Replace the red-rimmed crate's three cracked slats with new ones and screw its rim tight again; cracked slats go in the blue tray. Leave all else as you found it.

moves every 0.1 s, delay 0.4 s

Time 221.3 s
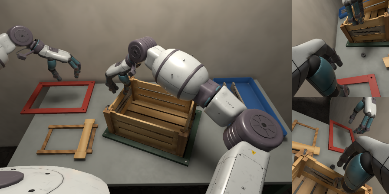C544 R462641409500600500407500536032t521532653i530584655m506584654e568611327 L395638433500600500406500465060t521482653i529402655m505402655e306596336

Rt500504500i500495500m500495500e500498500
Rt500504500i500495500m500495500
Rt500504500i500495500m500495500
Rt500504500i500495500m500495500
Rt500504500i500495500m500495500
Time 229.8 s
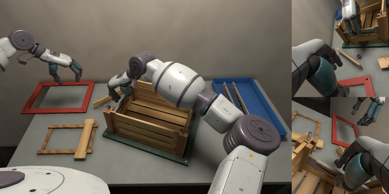C544 R462658409500600500407500536023t522536653i530579655m505580654e569618326 L398641426500600500405500469058t522481653i529403655m505403655e304598333

Rt499504500i500493499m500495500 L509510479499504499500
Rt500505500i500497499m500495500 L509509483499503500500
Rt500500499i500499499m500495500 L510509482499504500500
Rt500502499i500497499m500500499 L513512475500505500500
Rt501508498i500492498m501498499 L516515468500506499500
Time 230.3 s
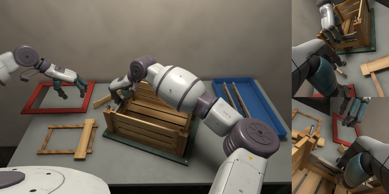C544 R462661409500600500407500536009t522542653i530570655m505572654e570620326 L406649409500600501402500480058t522481653i529403655m505403655e300601328

Rt501515496i500488496m501496497 L518517463500506500500
R500499500t502519494i499486495m501494497 L518517463499507500500
R500494500e500493500 L516518467499506500500
R500487500 L513519474499505499500
R500476500 L509522482500504499500
